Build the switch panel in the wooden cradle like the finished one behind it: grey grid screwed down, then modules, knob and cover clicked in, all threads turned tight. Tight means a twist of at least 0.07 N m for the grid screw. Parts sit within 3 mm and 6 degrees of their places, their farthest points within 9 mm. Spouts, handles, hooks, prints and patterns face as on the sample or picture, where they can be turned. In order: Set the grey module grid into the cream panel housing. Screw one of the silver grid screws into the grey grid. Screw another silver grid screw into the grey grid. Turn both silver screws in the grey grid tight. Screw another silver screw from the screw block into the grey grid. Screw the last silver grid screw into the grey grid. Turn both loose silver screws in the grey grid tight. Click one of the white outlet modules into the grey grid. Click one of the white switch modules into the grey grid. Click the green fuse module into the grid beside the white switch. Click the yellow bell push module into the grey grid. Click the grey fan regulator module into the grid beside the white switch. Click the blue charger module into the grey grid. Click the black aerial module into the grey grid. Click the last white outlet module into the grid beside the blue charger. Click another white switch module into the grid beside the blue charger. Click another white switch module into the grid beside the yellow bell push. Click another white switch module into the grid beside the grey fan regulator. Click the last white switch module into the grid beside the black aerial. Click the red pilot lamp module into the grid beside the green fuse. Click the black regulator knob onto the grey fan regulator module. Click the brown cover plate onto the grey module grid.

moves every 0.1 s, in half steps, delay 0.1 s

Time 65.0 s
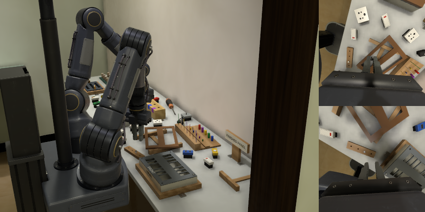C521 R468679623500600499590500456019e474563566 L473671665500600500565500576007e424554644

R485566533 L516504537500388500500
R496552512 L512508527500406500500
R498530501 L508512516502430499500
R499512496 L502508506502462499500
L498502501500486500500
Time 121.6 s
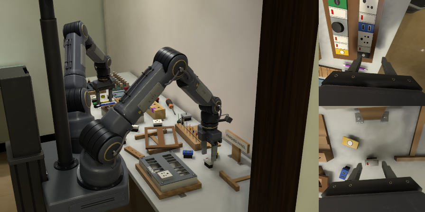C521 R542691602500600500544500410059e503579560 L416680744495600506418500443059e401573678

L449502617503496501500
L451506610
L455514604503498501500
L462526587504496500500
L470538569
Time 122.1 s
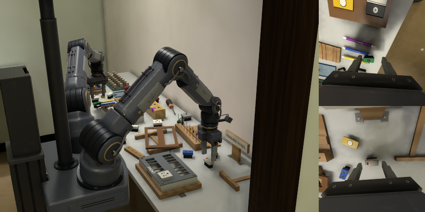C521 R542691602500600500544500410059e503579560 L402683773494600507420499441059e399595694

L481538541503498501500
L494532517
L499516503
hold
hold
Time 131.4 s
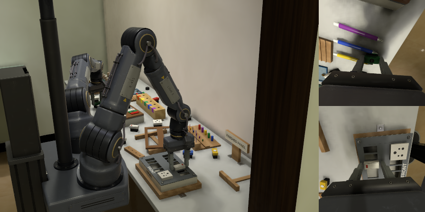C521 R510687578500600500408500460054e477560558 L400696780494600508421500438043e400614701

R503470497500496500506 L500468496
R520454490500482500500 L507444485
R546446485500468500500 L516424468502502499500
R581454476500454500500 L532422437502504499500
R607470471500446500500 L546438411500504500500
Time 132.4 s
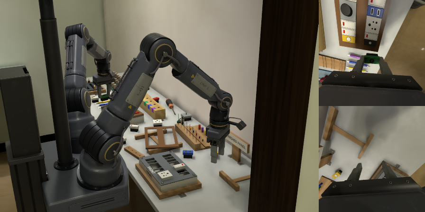C521 R549674568499600500454500411060e493564543 L417675749494599509419500442043e402576681

R619500469499446498500 L560498384499504498500
R603502473500452500500 L560498384499504498500
R583506478500460500500 L558498385498504501500
R552510485501474497500 L556498387498504501500
R529512491501484497500 L558500387
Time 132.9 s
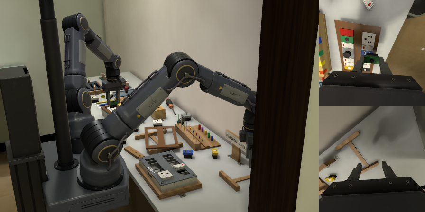C521 R576675561499600500495500400060e510578540 L433674719494599509417500445043e404563667

R509508497501492497500 L556500387500504500500
L560500386
R499500498500500500500 L557498389498504501500
R499498498 L559498389497504499500
L560498386499504498500
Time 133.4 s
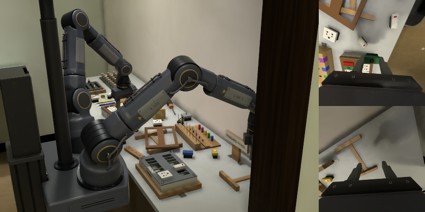C521 R579676561500600500500500400060e512581539 L449674690494599509415500448043e405558659

L558500387500504500500
L558500387
L560500386500502500500
L558498387499504498500
L558500387497504499500e563512502
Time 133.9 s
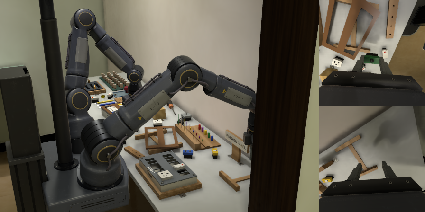C521 R579676561500600500500500400060e512581539 L465674660494599510413500450043e414558658

L557500389498504501500
L559500389
L559498389499504498500
L558498387499504498500
L558500387499504498500
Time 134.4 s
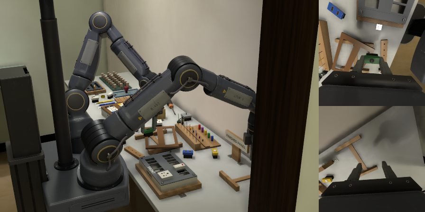C521 R579676561500600500500500400060e512581539 L481674630495599510411500454043e433561655

L557500389
L559500389500504500500
L560498386500504500500
L557498389499504498500
L557498389497504499500
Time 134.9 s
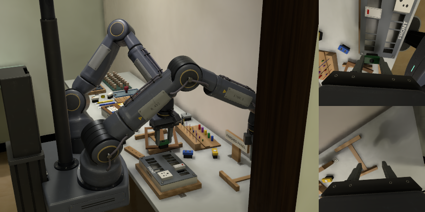C521 R579676561500600500500500400060e512581539 L497674601495599510410500457043e455567641

L556500392
L555502394500504500500
L545508413
L533516434499502498500
L519522465e525530476
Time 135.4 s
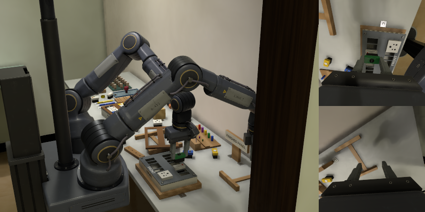C521 R579676560500600500500500400060e512581539 L512676574495599510409499459043e470577622

L507522489
L498512501
L496504501
hold
hold
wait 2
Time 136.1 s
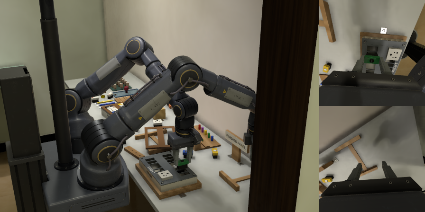C521 R579676560500600500500500400060e512581539 L513679571496599510409500459043e473581618

R497496503 L498500505
hold
hold
L496498501
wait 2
L498502501
L496506501
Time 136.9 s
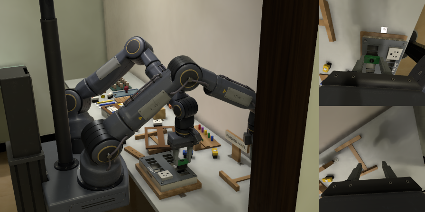C521 R579676561500600500500500400060e512581539 L513680572496599510409500459043e473581619

L496512501
L496516501
L498518501
L498518501
L498516501
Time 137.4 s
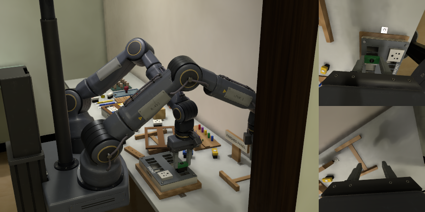C521 R579676561500600500500500400060e512581539 L513683572495599510409500460043e474583618

L498516501
hold
L498506501
hold
hold
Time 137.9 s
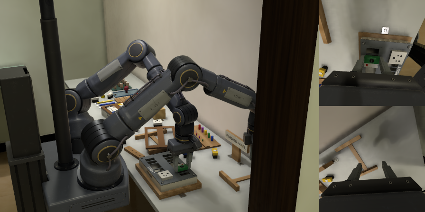C521 R579676561500600500500500400060e512581539 L513686572495599510409500459043e475584617

L498508501
L498514501
L498520501
L498524501
L498526501
L496526501
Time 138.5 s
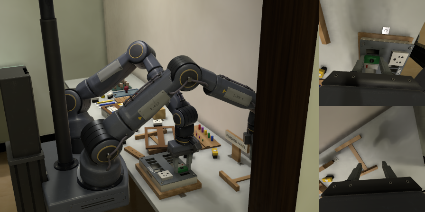C521 R579676561500600500500500400060e512581539 L513688572495599510409500460043e476585617

L496528501
L496530501
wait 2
L496516501
L496504501500502500511
L496502501
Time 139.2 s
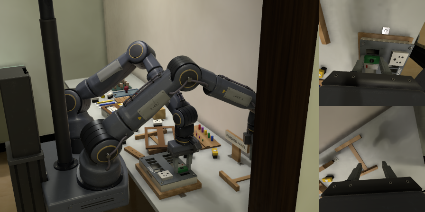C521 R579676561500600500500500400060e513582539 L513688572496599509409500459043e476585617

hold
L498500501
R496498501 L498496501
L498484501500498500500
L498470505500496500500
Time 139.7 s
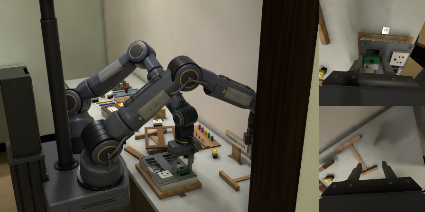C521 R579676561500600500500500400060e512581539 L513688572496599509408500460054e476585617

L500450523499488498500
R497498503 L503438548497480499506
R493492511 L505442581497472499500
R489484521 L508456608495470498500
R477484547 L509472622497468497500
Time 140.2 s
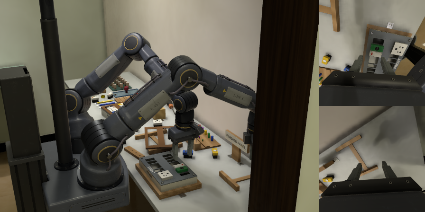C521 R578676562500600500500500400060e512581540 L514676582495600508415500448054e469577626

R466490575 L509482629497466497500
R456496600 L509490627497466497500e468492574
R449500610 L511492628497466497500
R447502616 L511496628497468497500
R447506616 L511498628499468496500
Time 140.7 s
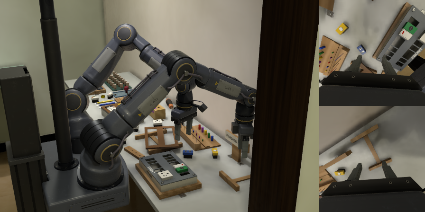C521 R570674582500600500500500400060e508579549 L517671614496600503434500425060e459572645

R450510612 L510500624499468496500
R450516612 L512500626499466496500
R450528608 L513498627499466496500
R454540600 L511498628499466496500
R467550572 L512498624500468494500
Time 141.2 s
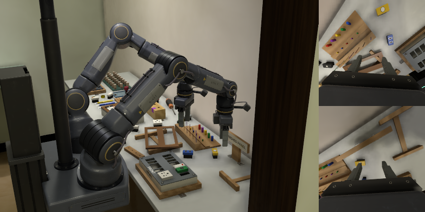C521 R556678612500600500500500400060e503584566 L520671648499600500460499409060e452574658

R477556547 L513500627500466494500
R490546519 L512500626500468496500
R498530505 L512500626500468496500
R499514498 L512502626500466496500
L512508624500468496500
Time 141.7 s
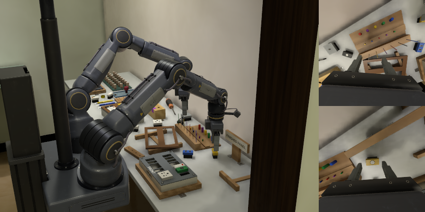C521 R551690623500600500500500400060e503592575 L523671682504600499488500401060e451580667

L512514626500468496500
L513520621502468493500
L510536614502468495500
L509548605502468495500
L507560576502472495500
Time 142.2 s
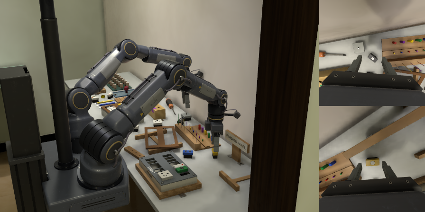C521 R551691623500600500500500400060e503592575 L526676715508600501518500402060e456597676

L506562545503478497500
L502548518501486497500
L501532504
L499512498502498499500
L499504496
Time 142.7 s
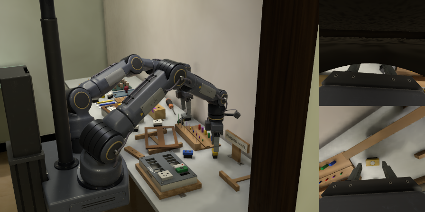C521 R551691623500600500500500400060e503592575 L527690727510599503534499406060e460613680

hold
hold
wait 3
R500498496 L500496494
R500498494
hold
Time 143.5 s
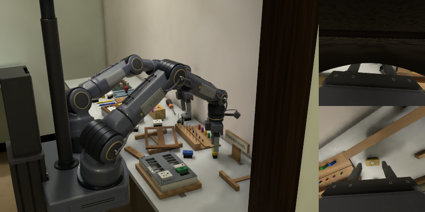C521 R551691623500600500500500400060e503592575 L528691727510599503535500406060e460613680

L499498496
hold
R499500498
R499506498
R499514496
R499520496
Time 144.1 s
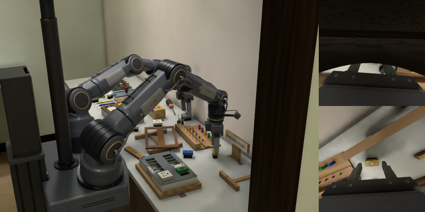C521 R551692623500600500500500400060e503593575 L528691726510599503535500406060e460612679

R499520496
R499514498
R499508498
hold
hold
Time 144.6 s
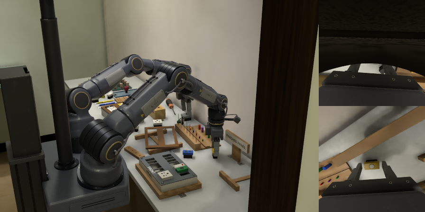C521 R551696622500600500500500400060e504595575 L528691726510599503535500406060e460612679

R497498497500500500460
R497500497500500500460
R499498498500500500460
R499498498500500500460
R499498498500500500490
R499500498500500500490
